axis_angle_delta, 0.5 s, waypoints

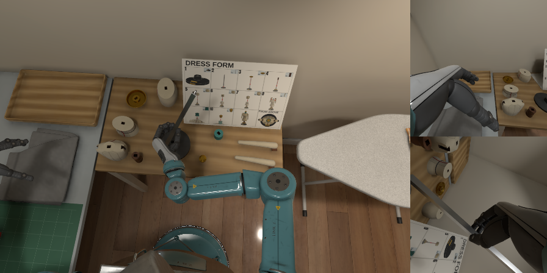R 534 40 250, 90 -28 -34, 37 90 24, 9, tips 16 33 124, 24 57 126, 6 57 125. L 379 457 322, 24 -52 -82, -91 -42 0, 96, tips 15 12 123, 21 -106 124, 4 -106 125. Base. Camera 224 -95 1095, 33 3 -95, 7 -100 -1

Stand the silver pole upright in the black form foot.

right position: 0.9 3.0 1.7; rotation: -0.60 -0.56 0.57 24.6; gripper: 0.0; thumb: 0.1 1.5 -0.5; index: -0.1 -0.8 -0.3; middle: 0.0 -0.8 -0.4
left position: 0.0 0.0 0.0
